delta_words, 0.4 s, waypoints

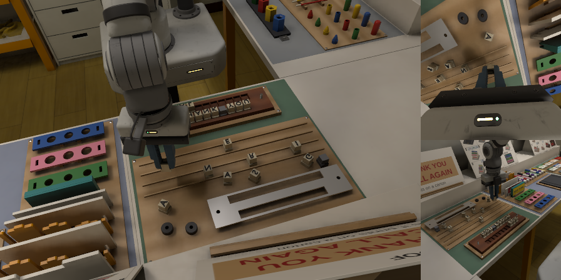R -115 483 372, 0 100 0, -100 0 3, 14. Camera 1349, -5 75 66, 100 6 0

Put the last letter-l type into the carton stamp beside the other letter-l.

R right 26 up 9 away 88 cw 34 close 14
